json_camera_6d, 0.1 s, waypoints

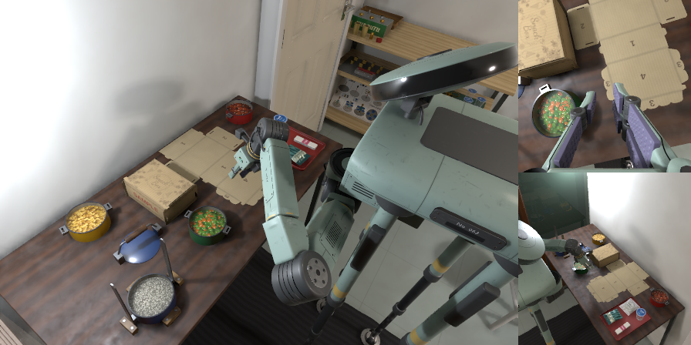R -68 -2 1047, -41 40 82, 75 -35 55, 24. Base. Camera 925, 8 -69 -72
{"arm": {"position": [-0.068, -0.002, 1.047], "rotation": [-0.513, -0.844, 0.158, 0.754, -0.354, 0.554], "gripper": 0.024}, "base": [0.000, 0.000, 0.000]}

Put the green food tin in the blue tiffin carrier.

{"arm": {"position": [-0.079, 0.019, 1.040], "rotation": [-0.623, -0.778, 0.081, 0.647, -0.455, 0.612], "gripper": 0.024}, "base": [0.000, 0.000, 0.000]}
